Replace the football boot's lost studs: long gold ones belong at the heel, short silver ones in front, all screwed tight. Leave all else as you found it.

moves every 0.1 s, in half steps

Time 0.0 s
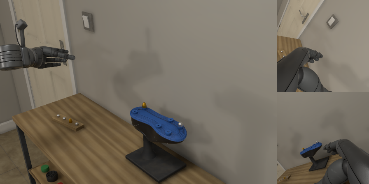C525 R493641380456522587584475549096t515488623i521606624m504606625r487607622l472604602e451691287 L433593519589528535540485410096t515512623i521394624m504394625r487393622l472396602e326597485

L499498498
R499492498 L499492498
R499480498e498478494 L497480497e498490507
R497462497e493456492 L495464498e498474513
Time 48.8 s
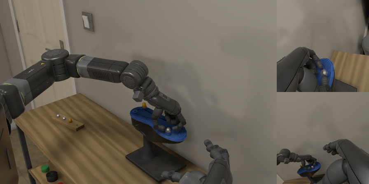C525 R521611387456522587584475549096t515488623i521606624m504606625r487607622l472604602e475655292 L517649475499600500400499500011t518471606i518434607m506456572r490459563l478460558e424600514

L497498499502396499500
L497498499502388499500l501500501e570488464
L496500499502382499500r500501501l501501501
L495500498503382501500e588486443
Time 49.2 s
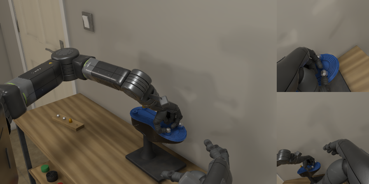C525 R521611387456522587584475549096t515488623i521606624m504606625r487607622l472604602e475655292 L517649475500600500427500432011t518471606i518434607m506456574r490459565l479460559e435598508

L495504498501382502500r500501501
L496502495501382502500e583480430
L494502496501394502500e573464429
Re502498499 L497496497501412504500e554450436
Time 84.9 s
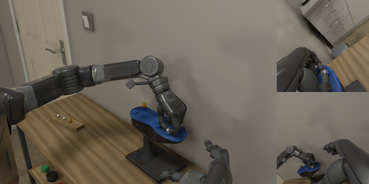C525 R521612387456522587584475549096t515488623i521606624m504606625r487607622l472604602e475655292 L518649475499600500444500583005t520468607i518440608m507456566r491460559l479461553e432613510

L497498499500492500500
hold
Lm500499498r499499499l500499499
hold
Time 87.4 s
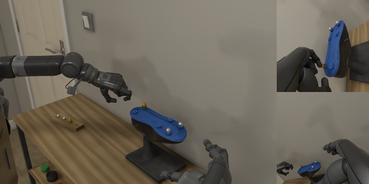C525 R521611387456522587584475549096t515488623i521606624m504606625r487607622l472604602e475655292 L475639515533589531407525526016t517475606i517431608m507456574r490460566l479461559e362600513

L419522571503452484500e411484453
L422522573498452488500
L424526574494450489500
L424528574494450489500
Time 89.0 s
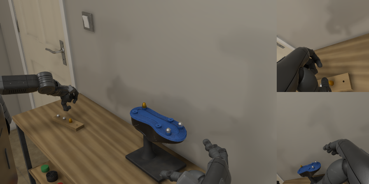C525 R520611387456522587584475549096t515488623i521606624m504606625r487607622l472604602e475655292 L413673574502599514467514407016t517475606i517431608m507456574r490460566l479461559e340612499

L440562564471462502500
L442560559479472501500
L452552549488484502500
L461544539494492502500e524508513
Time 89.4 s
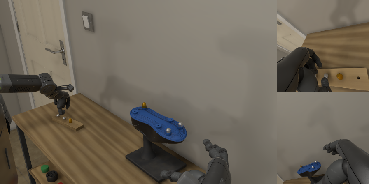C525 R521611387456522587584475549096t515488623i521606624m504606625r487607622l472604602e475655292 L402685585500600501483501401016t517475606i517431608m507456574r490460566l479461559e347611505

L473532527
L483522517
hold
L498502501
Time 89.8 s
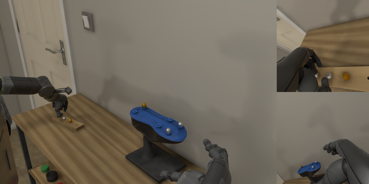C525 R521611387456522587584475549096t515488623i521606624m504606625r487607622l472604602e475656292 L399690588500600500484500401016t517475606i517431608m507456574r490460566l479461559e349612506

hold
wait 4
L504496499
hold
L504498499
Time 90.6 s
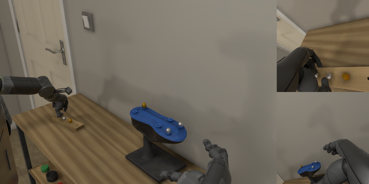C525 R521611387456522587584475549096t515488623i521606624m504606625r487607622l472604602e475656292 L399690588500600501484501401016t517475606i517431608m507456574r490460566l479461559e349612506

hold
hold
hold
L501506496500498500500
L498516494
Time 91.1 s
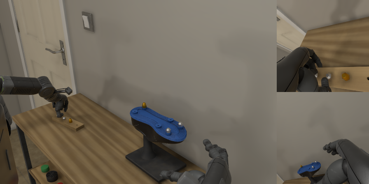C525 R521611387456522587584475549096t515488623i521606624m504606625r487607622l472604602e475656292 L399690588500600500484500401016t517475606i517431608m507456574r490460566l479461559e350612506

L501524496
L501526497498500501500
L502522499
L502518499500500500500
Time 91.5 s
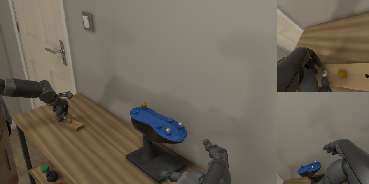C525 R521611387456522587584475549096t515488623i521606624m504606625r487607622l472604602e475656292 L399696587500600499485499401016t517475606i517431608m507456574r490460566l479461559e352612507

L501510497
L501504497
hold
hold
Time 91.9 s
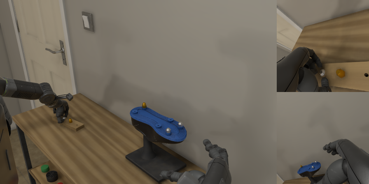C525 R521611387456522587584475549096t515488623i521606624m504606625r487607622l472604602e475656292 L399697587500600500485500401016t517475606i517431607m507456574r490460566l479461559e352612508

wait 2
Lt500495500i500504500
hold
Li500504501
Li500504501
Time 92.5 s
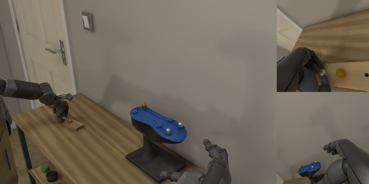C525 R521611387456522587584475549096t515488623i521606624m504606625r487607622l472604602e475656292 L399697587500600500485500401009t517470606i518435607m507456574r490460566l479461559e352612508

Lt500499500i500504501
Lt500499500i500505500
Lt500498500i501505500
Lt500497500i500499500
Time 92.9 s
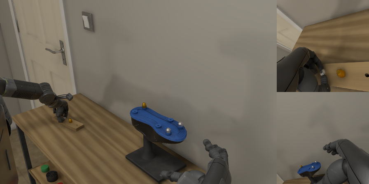C525 R521611387456522587584475549096t515488623i521606624m504606625r487607622l472604602e475656292 L399697587500600500485500401005t517468607i518440608m507456574r490460566l479461559e352612508

Lt500499500i500501500
Lt500499499i500502499m500500499r500500499
Lt501497498i501506498m500500497r500500497l501499498
Lt501495497i501506497
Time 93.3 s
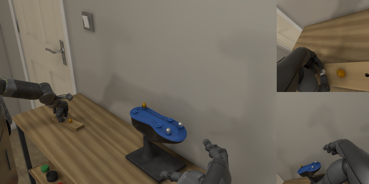C525 R521611387456522587584475549096t515488623i521606624m504606625r487607622l472604602e475656292 L399697587500600500485500401004t518468606i518441607m507456572r490460564l479461558e352612508

Lm500500497r500500497l501500497
Lt500494498i501506498m500500497r500500497l500500498
Lm500500497l500500498
Lt500495498m500500497r500500497l500500498
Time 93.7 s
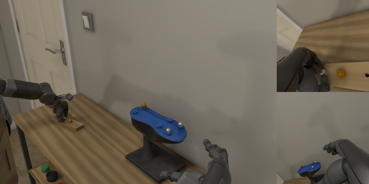C525 R521611387456522587584475549096t515488623i521606624m504606625r487607622l472604602e475656292 L399697587500600500485500401004t518467606i518441608m507456569r490460561l479460555e352612508

Li501507497m500500497l501499498
Lm500500497r500499497l500499498
L502496499
L502492499m500500497r500499497l500500498
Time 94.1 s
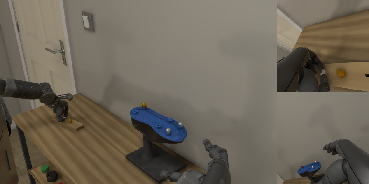C525 R521611387456522587584475549096t515488623i521606624m504606625r487607622l472604602e475656292 L399697587500600500485500401004t518467606i518441608m507456566r490459558l479459553e352612508

L501482497
L504474494
L518458485502500499500m500499499r499499499l500499499
L537444472504500501500
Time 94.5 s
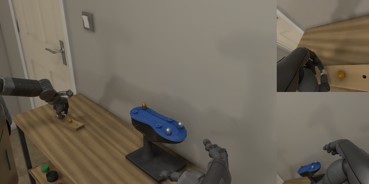C525 R521611387456522587584475549096t515488623i521606624m504606625r487607622l472604602e475656292 L401691586500600501485501401004t518467606i518441608m507455563r490458556l478459551e350612507

L553430458511500500500e474504480
L564424447520498497500
L568422442528496494500
L571424438533496492500
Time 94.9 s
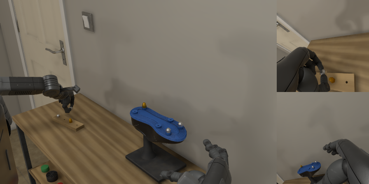C525 R521611387456522587584475549096t515488623i521606624m504606625r487607622l472604602e475656292 L413676576502599516487516402004t518467606i518441608m507455563r490458556l478459551e345613503

L575426435536498489500
L576430434538498487500e501518497
L578436434534498483500e513520506
L580440433529498481500
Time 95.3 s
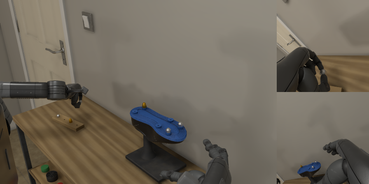C525 R521611387456522587584475549096t515488623i521606624m504606625r487607622l472604602e475655292 L428663564511591539491540409004t518467606i518441608m507455563r490458556l478459551e344616502

L582442432519498483500
L582444432512498485500
L583448434502500487500
L583452434495500487500
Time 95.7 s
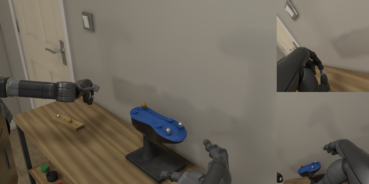C525 R521611387456522587584475549096t515488623i521606624m504606625r487607622l472604602e475655292 L445652551521587545497547412004t518467606i518441608m507455563r490458556l478459551e354614508

L585452434493500487500
L586456433493500487500
L588458432492500488500
L588462432490500489500
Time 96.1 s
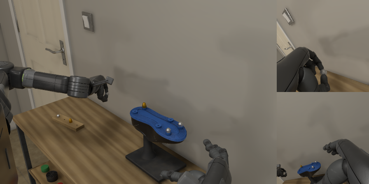C525 R521611387456522587584475549096t515488623i521606624m504606625r487607622l472604602e475655292 L463643538528587541501542409004t518467606i518441608m507455563r490458556l478459551e371609516

L588466430487500492500
L590468432482500498500
L591472434476498504500e616442503
L593474433470498511500
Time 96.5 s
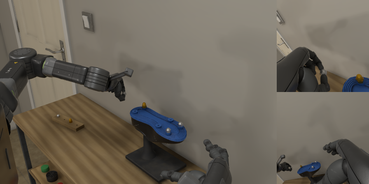C525 R521611387456522587584475549096t515488623i521606624m504606625r487607622l472604602e475655292 L481638524528591529502529404004t518467606i518441608m507455563r490458556l478459551e393599519

L593478433468498518500
L594484430469498522500
L596492430471498525500
L594498430476498528500
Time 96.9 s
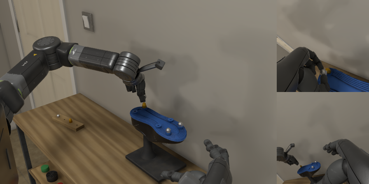C525 R521611387456522587584475549096t515488623i521606624m504606625r487607622l472604602e475655292 L499636510513599509501509400004t518467606i518441608m507455563r490458556l478459551e418589514

L590506432479498524500e620478442
L585512434486498520500e609488438
L570518445491498512500e588496443
L554522455496500506500
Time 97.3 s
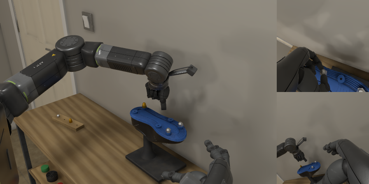C525 R521612387456522587584475549096t515488623i521606624m504606625r487607622l472604602e475655292 L515640498500600500502500400004t518467606i518441608m507455563r490458556l478459551e440586502

L536520470
L523516481
L510508492
hold
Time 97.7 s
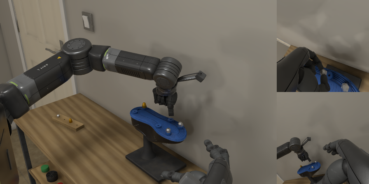C525 R521611387456522587584475549096t515488623i521606624m504606625r487607622l472604602e475655292 L520643494500600500502500400004t518467606i518441608m507455563r490458556l478459551e447588498

hold
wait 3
L494498502
hold
hold
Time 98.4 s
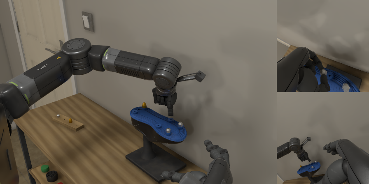C525 R521611387456522587584475549096t515488623i521606624m504606625r487607622l472604602e475655292 L519643495500600500502500400004t518467606i518441608m507455563r490458556l478459551e446588498

hold
L497506499
L497516497
L495520498
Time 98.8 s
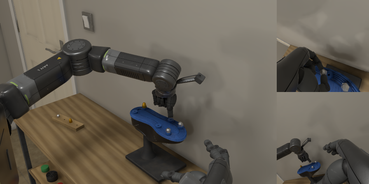C525 R521611387456522587584475549096t515488623i521606624m504606625r487607622l472604602e475655292 L519645494500600500502500400004t518467606i518441608m507455563r490458556l478459551e446589498

L497520499
L498514501
L498510501
L497506499
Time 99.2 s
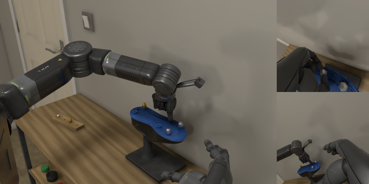C525 R521611387456522587584475549096t515488623i521606624m504606625r487607622l472604602e475655292 L519648494500600500502500400004t518467606i518441608m507455563r490458556l478459551e446590499

L497506499
L497504499
L498502501
hold
hold
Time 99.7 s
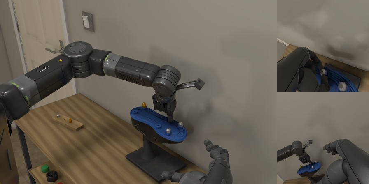C525 R521611387456522587584475549096t515488623i521606624m504606625r487607622l472604602e475655292 L519649494500600500502500400004t518467606i518441608m507455563r490458556l478459551e447591499

L497500499501518502500
L498500501500542500500
L498500501500570500500e450494537
L501500502500592500500
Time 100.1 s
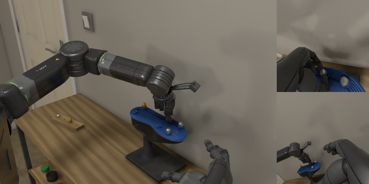C525 R521611387456522587584475549096t515488623i521606624m504606625r487607622l472604602e475655292 L519649495500600500476500403004t518467606i518441608m507455563r490458556l478459551e441590503

L500500500500602500500
L500500500497606499500e419516548
L500498500498606501500
L501498497500606500500
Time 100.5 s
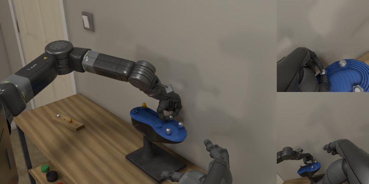C525 R521611387456522587584475549096t515488623i521606624m504606625r487607622l472604602e475655292 L520649495499600500418499443004t518467606i518441608m507455563r490458556l478459551e427593512

L501496497499598498500e454516521
L499496496499592498500
L499496496499588498500
L499496496497586499500t499496498i502508495r500499499
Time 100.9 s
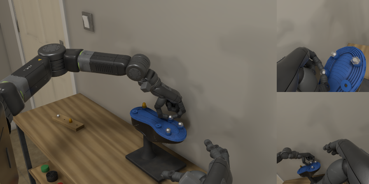C525 R521612387456522587584475549096t515488623i521606624m504606625r487607622l472604602e475655292 L520649495499600501400499504004t518467606i518440608m507455563r490458556l478459551e420596515

L501494496497582499500
L500494494497576499500e529530492
L498492494499564498500
L496494495499538498500
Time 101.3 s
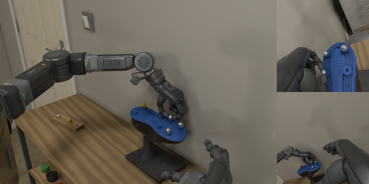C525 R521612387456522587584475549096t515488623i521606624m504606625r487607622l472604602e475655292 L521649495500600500415500553004t517467606i519441608m507455563r490457556l478459551e425601513

hold
L497494497
hold
L497496497
